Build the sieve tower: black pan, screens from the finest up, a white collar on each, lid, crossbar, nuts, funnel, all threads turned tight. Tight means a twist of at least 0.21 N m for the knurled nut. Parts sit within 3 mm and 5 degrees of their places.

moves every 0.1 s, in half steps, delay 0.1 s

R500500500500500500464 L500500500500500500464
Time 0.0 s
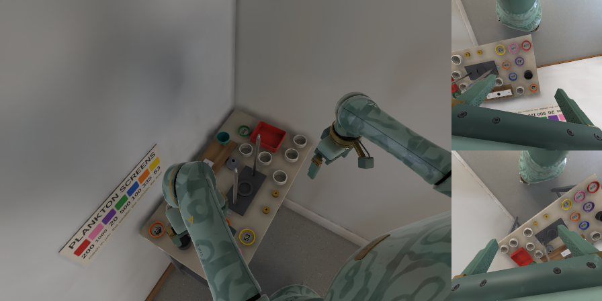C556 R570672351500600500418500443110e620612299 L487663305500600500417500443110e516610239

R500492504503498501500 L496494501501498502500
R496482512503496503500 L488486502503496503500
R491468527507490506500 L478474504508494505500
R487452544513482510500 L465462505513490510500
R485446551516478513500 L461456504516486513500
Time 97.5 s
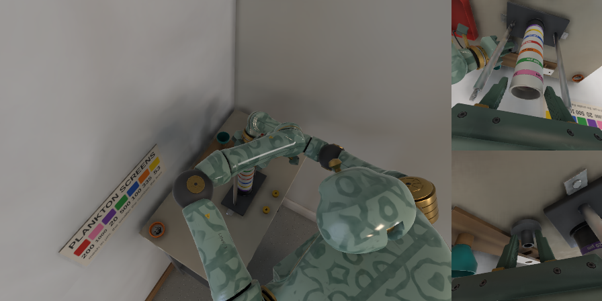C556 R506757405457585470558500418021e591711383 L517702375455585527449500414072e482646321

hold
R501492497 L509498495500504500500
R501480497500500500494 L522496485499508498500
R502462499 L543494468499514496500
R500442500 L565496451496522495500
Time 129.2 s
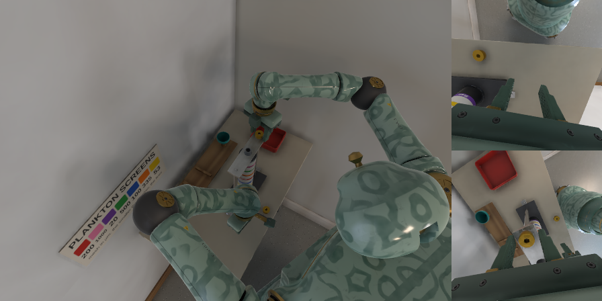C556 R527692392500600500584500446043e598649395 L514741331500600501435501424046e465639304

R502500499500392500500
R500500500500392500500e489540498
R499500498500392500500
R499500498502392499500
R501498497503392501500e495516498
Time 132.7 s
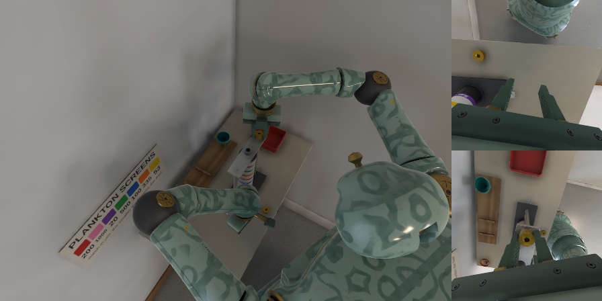C556 R527692392500600500595500468027e599638393 L514741331500600501435501424046e465639304

R502500499500606500500
R502500499500606500500
R502500499500608500500
R502500499500608500500
R502500499500606500500
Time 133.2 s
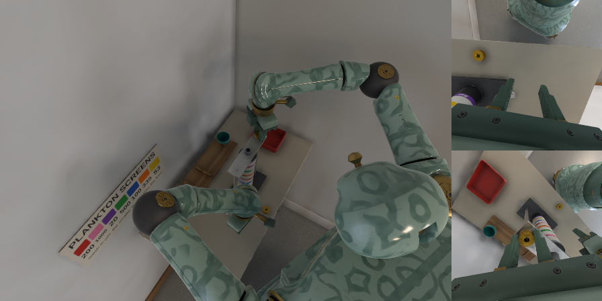C556 R527692392500600500522500402027e599629391 L514741331500600501435501424046e465639304

R502500499500606500500
R502500499500608500500
R502500499500610500500
R502500499500608500500e496478489
R502500499500606500500e498490494
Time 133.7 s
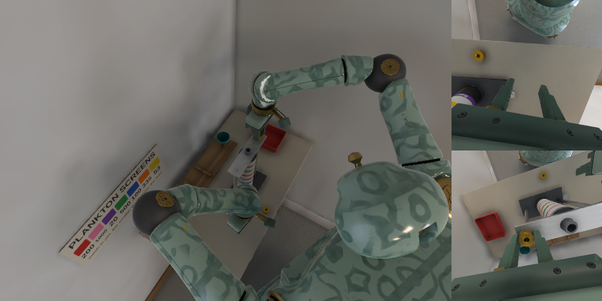C556 R527692392500600500427500431027e597621387 L514741331500600501435501424046e465639304

R502500499500606500500e499494496
R502500499500608500500e498502501
R502500499500608500500e501502502
R502500499500600500516e500500500
R502500499500562500500
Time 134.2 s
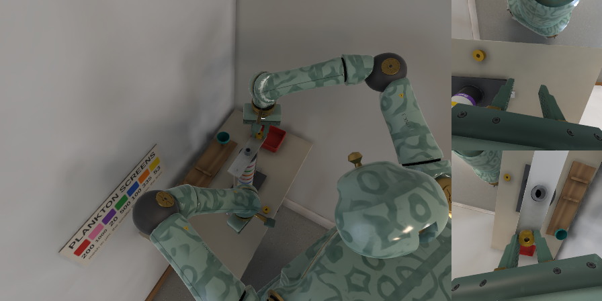C556 R527692392500600500403500523027e597620387 L514741331500600501435501424046e465639304

R502500499500522500500
hold
R499498498500492500500
R499498498500454500500
R502500499500414500500
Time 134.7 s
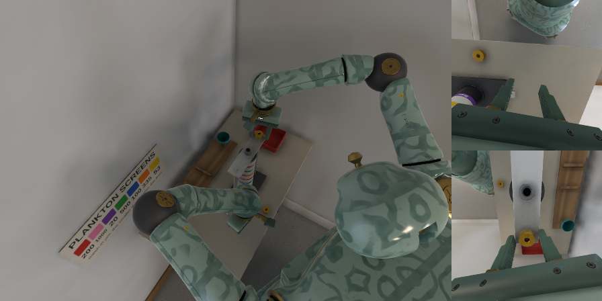C556 R527692392500600500402500519043e597621387 L514741331500600501435501424046e465639304

R502500499500396500500
R500498500500392500500
R499500498500392500500
R499500498500392500500
R502500499500394500500
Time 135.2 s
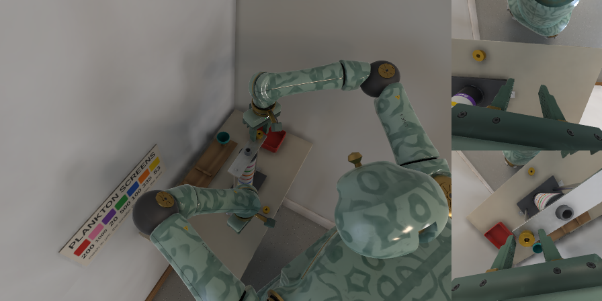C556 R527692392500600500432500426043e599632392 L514741331500600501435501424046e465639304

R502500499500392500500
R501500497500392500500
R500498500500392500500
R500498500500392500500
R499500498502394499500
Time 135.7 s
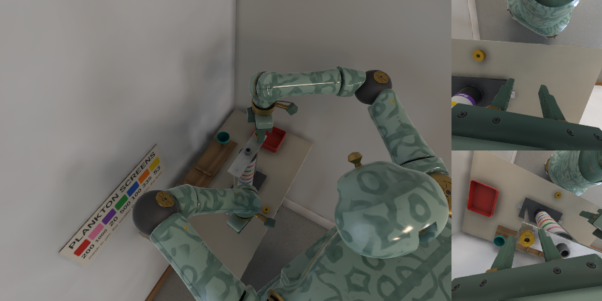C556 R527692392500600499528499404043e599641394 L514741332500600501435501424046e465639304

R501500497502392499500
R501500497500392500500
R500500500500392500500
R500500500500392500500
R500500500500392500500
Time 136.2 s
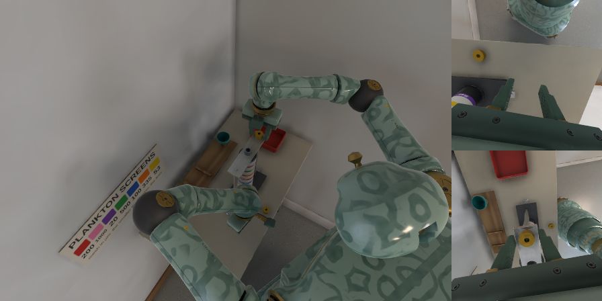C556 R527692392500600500597500474043e598650395 L514741332500600501435501424046e465639304

R502498499501392502500
R501498497501392502500e490540497
R499500498502392499500
R499500498502394499500e492520497
R502500499500394500500e497506499
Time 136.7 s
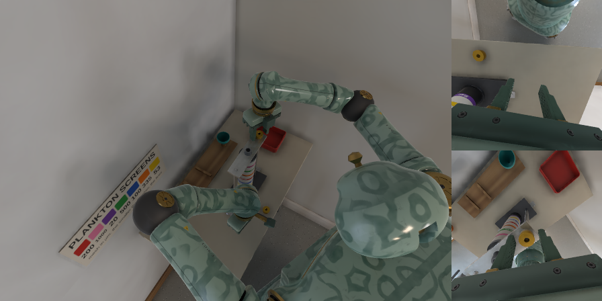C556 R527692392500600500572500569043e596659394 L514741332500600501435501424046e465639304

R502498499500392500500e500500500
R500498500500390500500e500500500
R499500498500392500500e500500500
R499500498500400500500
R502498499500440500500
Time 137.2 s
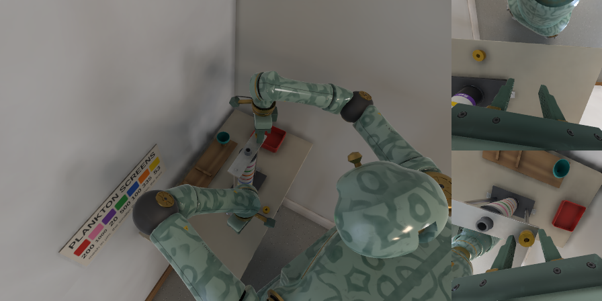C556 R527692392500600500480500598043e595660394 L514741332500600501435501424046e465639304

R502498499500478500500
hold
hold
R499500498500502500479
hold
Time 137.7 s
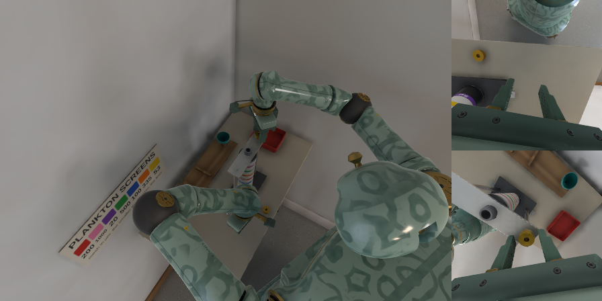C556 R527692392500600500471500596027e595661394 L514741331500600501435501424046e465639304

hold
hold
R502500499500508500500
R502500499500546500500
R502500499500586500500
R502500499500604500500
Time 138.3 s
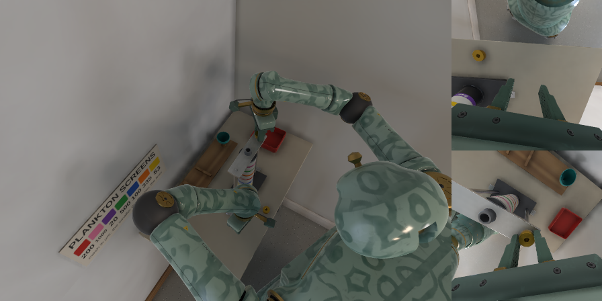C556 R527692392500600500494500600027e596658394 L514741331500600501435501424046e465639304

R502500499500608500500
R502500499500608500500
R502500499499608498500
R502500499499608498500
R501500497500610500500
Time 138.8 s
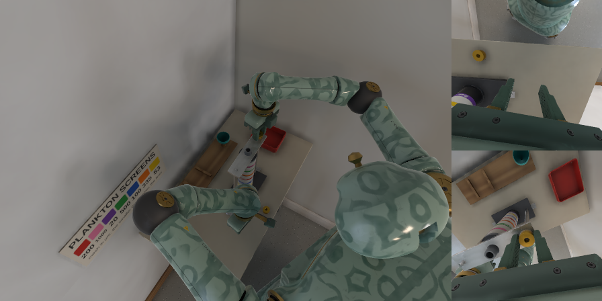C556 R527692392500600500582500557027e598647395 L514741331500600501435501424046e465639304

R501500497500608500500
R501500497498608501500
R501500497498608501500
R501502497500608500500
R501502497500606500500
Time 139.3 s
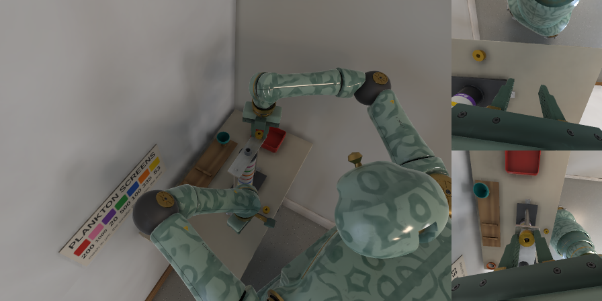C556 R527692392500600500591500458027e599638393 L514741331500600501435501424046e465639304

R501502497498606501500
R501502497498608501500
R501502497500608500500
R501502497499608498500
R501502497499608498500
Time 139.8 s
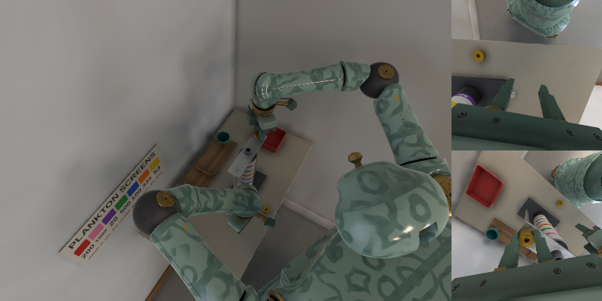C556 R527692392500600500512500401027e599629391 L514741331500600501435501424046e465639304

R502502499500608500500e493458481
R502502499498608501500
R502502499500608500500e493476488
R502502499499606498500e495486491
R502502499500606500500e497498499 L500500500
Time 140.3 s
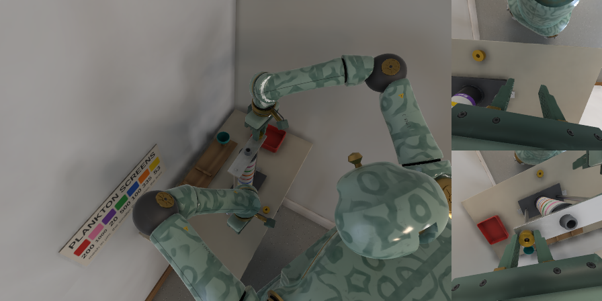C556 R527692392500600500421500439027e597620387 L514741331500600501435501424046e465639304

R502502499500608500500e501504502
R502502499500608500500e501504502
R502502499500598500516e500500500
R502502499500562500500
hold
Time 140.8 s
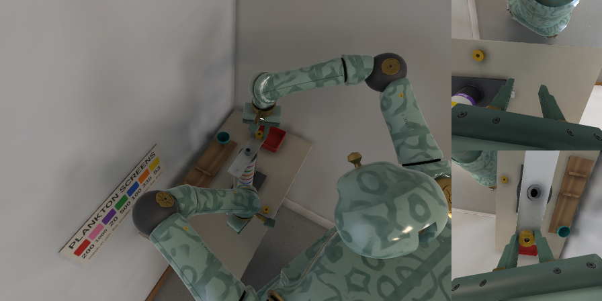C556 R527693392500600500404500529043e597620387 L514741332500600501435501424046e465639304

hold
R499498498500492500500
R500498500500454500500
R500498500500414500500
R501500497500396500500
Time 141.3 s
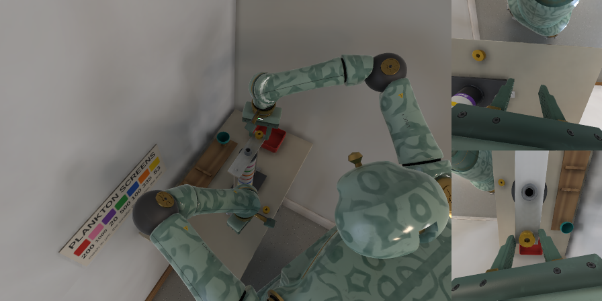C556 R527692392500600500400500510043e598623388 L514741331500600501435501424046e465639304

R502500499500392500500
R500498500500392500500
R500498500500392500500
R500500500500392500500
R501500497500392500500
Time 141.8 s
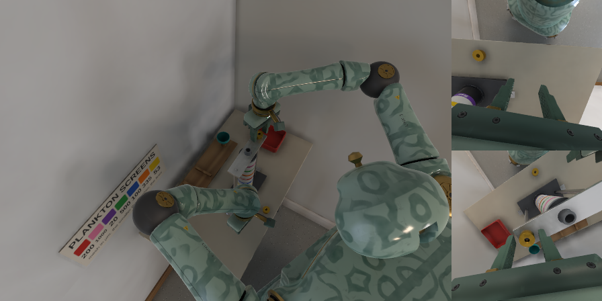C556 R527692392500600500440500420043e599634392 L514741331500600501435501424046e465639304

R501500497500394500500
R499500498502394499500
R500500500502392499500
R500500500500392500500
R502498499500392500500
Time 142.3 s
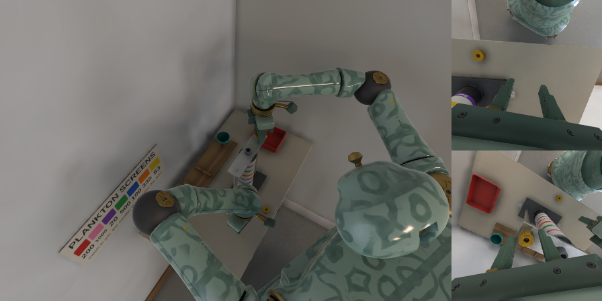C556 R527692392500600500538500407043e599643394 L514741331500600501435501424046e465639304

R502498499500394500500
R499500498500394500500
R499500498502392499500
R502500499502392499500
R501500497500392500500e493540498
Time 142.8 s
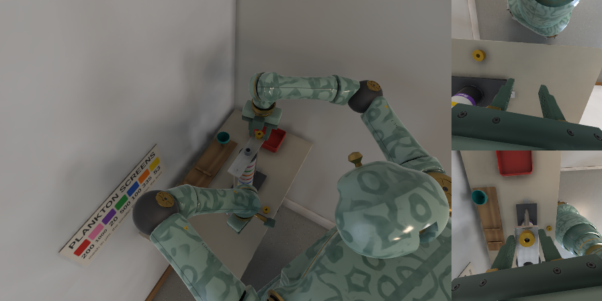C556 R527692392500600500599500484043e598652395 L514741332500600501435501424046e465639304

R499500498500392500500
R500500500500394500500
R500498500500394500500
R501498497500394500500e497508499
R501500497500392500500e503498501
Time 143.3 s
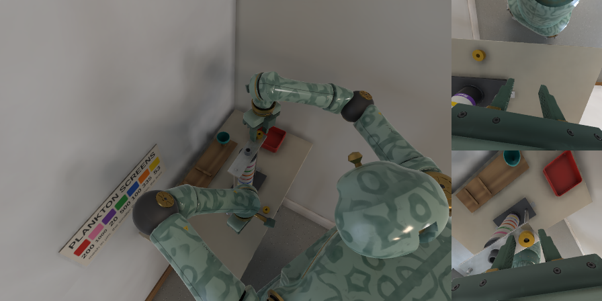C556 R527692392500600500565500576043e596660394 L514741332500600501435501424046e465639304

R500500500501392502500e503498501
R500498500501392502500e500504500
R502498499500400500500e497504499
R501500497500438500500
R499500498500478500500
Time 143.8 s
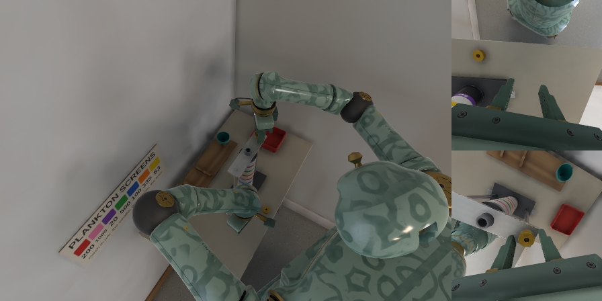C556 R527692392500600500475500597043e596660394 L514741332500600501435501424046e465639304

hold
hold
R502498499500502500478
hold
hold
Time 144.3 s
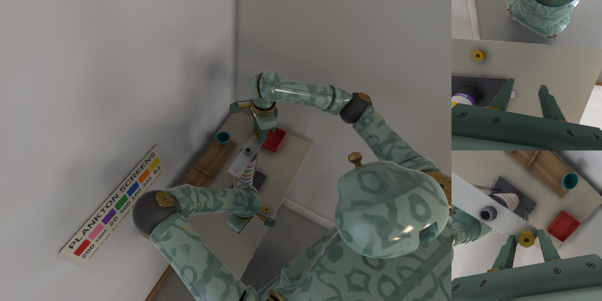C556 R527692392500600500471500596027e595660394 L514741331500600501435501424046e465639304

R502498499
R502498499502508499494
R502498499500546500500
R502498499500586500500
R502498499500604500500
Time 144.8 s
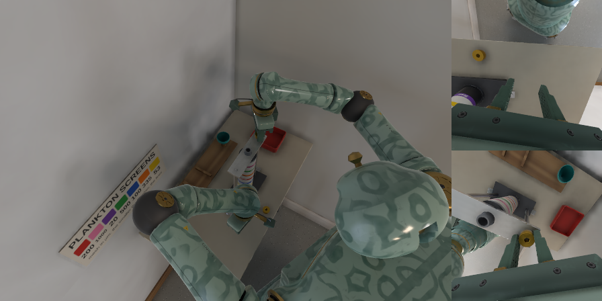C556 R527692392500600500504500600027e597657394 L514741331500600501435501424046e465639304

R502498499500608500500
R502498499500610500500
R502498499500608500500
R502498499500608500500
R502498499500608500500
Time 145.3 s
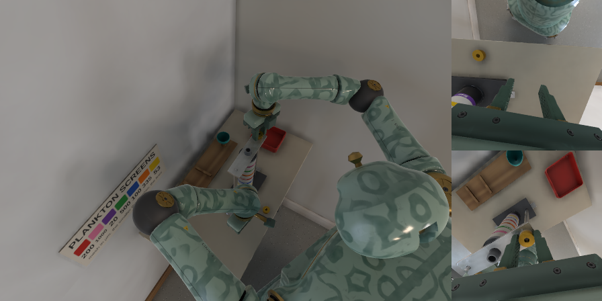C556 R527692392500600500588500548027e599647395 L514741331500600501435501424046e465639304

R502498499500608500500
R502498499498608501500
R502498499498608501500
R502498499500606500500
R502498499500608500500
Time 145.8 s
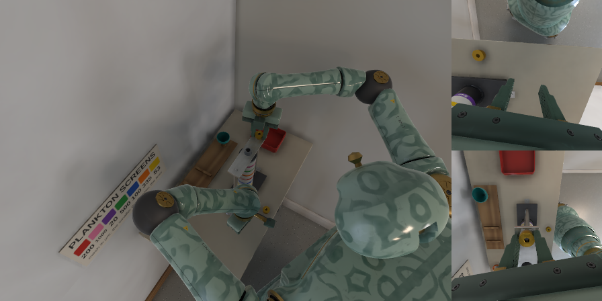C556 R527692392500600500586500450027e600637393 L514741331500600501435501424046e465639304

R502500499500608500500
R502500499499608498500
R502500499499606498500
R502500499500608500500
R502500499500608500500
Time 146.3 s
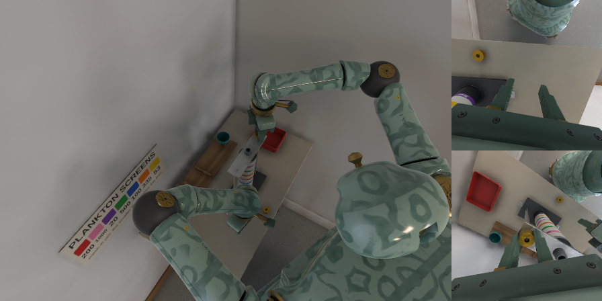C556 R527692392500600500501500400027e599628391 L514741331500600501435501424046e465639304

R502500499500608500500
R502500499500608500500
R502500499498606501500
R502500499498606501500e497486493
R502500499500608500500e502498499
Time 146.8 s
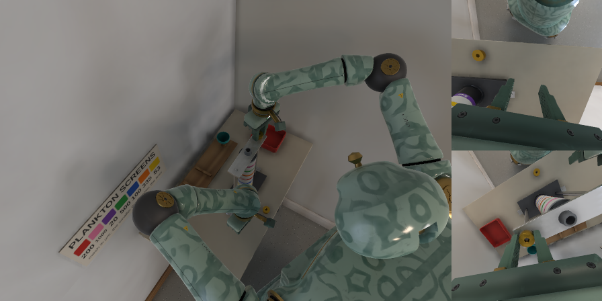C556 R527692392500600500415500447027e597621387 L514741331500600501435501424046e465639304

R502500499500608500500e500500500
R502500499500606500500e500500500
R502500499500598500516e501506504
R502500499500562500500
R502498499500522500500
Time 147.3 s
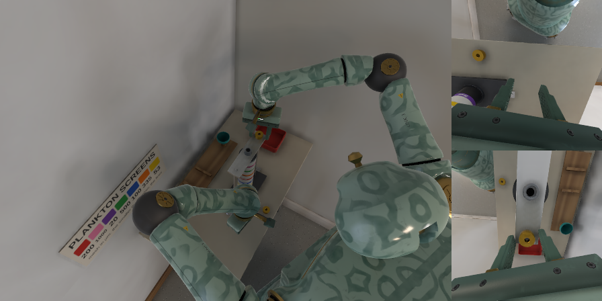C556 R527693392500600500405500531043e597621387 L514741332500600501435501424046e465639304

hold
R499498498500492500500
R499500498500456500500
R499500498500416500500
R502498499500398500500
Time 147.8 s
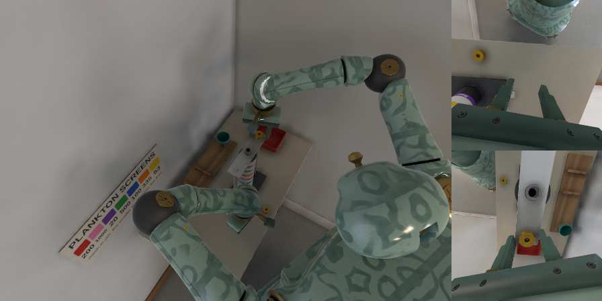C556 R527693392500600500400500501043e598624389 L514741331500600501435501424046e465639304

R502498499500396500500
R500500500500394500500
R500500500500394500500
R500500500500396500500
R501498497500396500500
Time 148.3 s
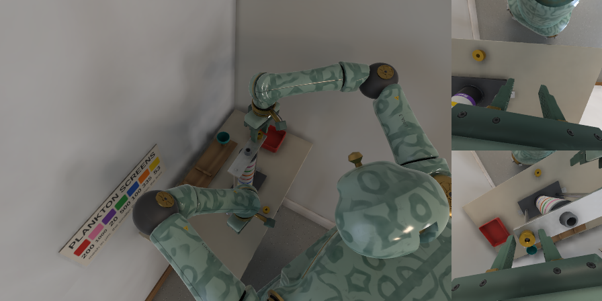C556 R527693392500600500446500416043e599634392 L514741332500600501435501424046e465639304

R502498499500396500500
R500500500500396500500
R500500500500396500500
R499500498502396499500
R501500497502394499500
